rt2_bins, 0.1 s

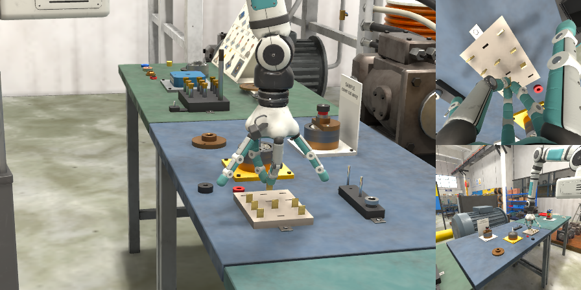R 444 -246 67, 0 0 -100, 20 98 0, 3, tips 0 -8 146, 107 -34 135, 6 8 148, -7 8 147, -102 -33 138. Base. Camera -222 -1446 542, 40 87 -29, 91 -41 2

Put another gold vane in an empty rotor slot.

0 131 133 130 128 128 120 255 128 128 128 128 128 128 128 128 128 128 128 128 128 128 128 128 128 128
